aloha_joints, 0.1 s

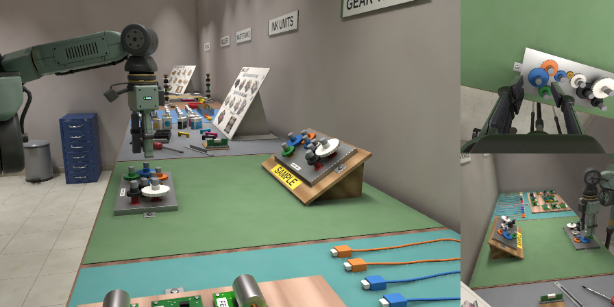R joints -112 102 68 125 66 101 147, 470 257 908, -1 -1 -100, 26 -97 1, 51. Torso joints 567. Base. Camera 484 -638 1102, 21 95 -23, 98 -21 0
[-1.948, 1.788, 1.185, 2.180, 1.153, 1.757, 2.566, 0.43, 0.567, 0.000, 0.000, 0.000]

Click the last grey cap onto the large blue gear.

[-1.953, 1.776, 1.196, 2.194, 1.173, 1.745, 2.564, 0.09, 0.567, 0.000, 0.000, 0.000]
